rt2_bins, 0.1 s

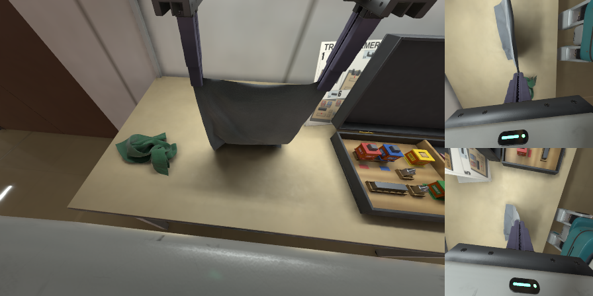R 447 -174 1099, 0 0 -100, -100 0 0, 2. L 444 93 1095, 1 0 -100, -100 0 -1, 2. Base. Head 6 54. Camera 142 7 1268, 58 6 -81, 10 -100 0

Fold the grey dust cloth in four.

0 121 128 121 128 128 128 255 122 128 121 128 128 128 251 128 128 128 128 128
